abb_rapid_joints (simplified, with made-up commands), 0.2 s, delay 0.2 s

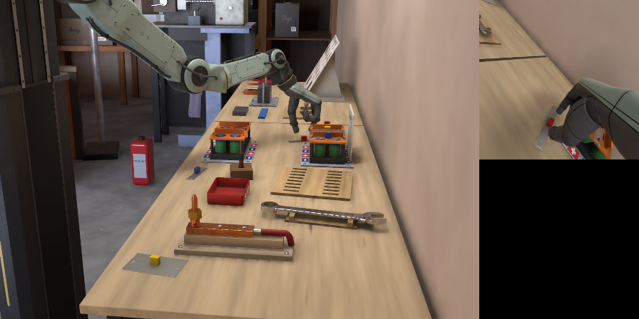R joints -67 46 51 -20 -66 34, 432 694 49, 0 0 -100, 82 58 0, 18, tips 19 30 149, 20 82 150, 8 52 89, -13 48 80. Torso joints 664. Base. Camera 916 -1054 513, -36 88 -31, 92 38 0
MoveAbsJ [-66.6,46.0,51.1,-20.0,-65.8,34.4], v10, fine, tool0;
g_MoveTo 18.2;
Set_thumb [19.3,30.0,149.1];
Set_index [19.9,82.3,150.5];
Set_middle [8.2,52.4,89.4];
Set_ring [-13.2,48.4,79.9];
Set_torso [663.9];
Set_base [0.0,0.0,0.0];

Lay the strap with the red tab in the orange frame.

MoveAbsJ [-66.7,45.7,47.1,-21.0,-61.1,36.5], v80, fine, tool0;
g_MoveTo 18.5;
Set_thumb [19.0,29.7,149.1];
Set_index [19.6,82.5,150.5];
Set_middle [7.9,52.1,89.2];
Set_ring [-13.2,48.4,80.0];
Set_base [0.1,0.0,0.0];
